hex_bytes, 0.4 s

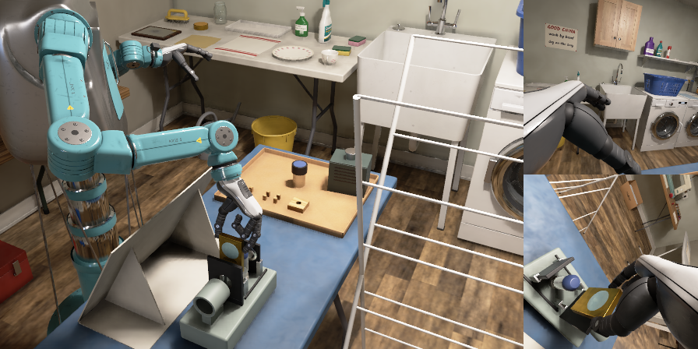R -64 703 879, -35 91 -21, 87 23 -44, 35, tips 15 14 124, 15 81 125, 6 45 63. L -193 578 1603, 84 54 -10, -30 30 -91, 96, tips 15 12 123, 21 -106 124, 4 -106 125. Base. Camera 909, 0 52 85, 100 0 0

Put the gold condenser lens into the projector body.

84582E8BE8027EC811CBC800800800800800800800800800800800800800800800000800800800800800800800800800800800800
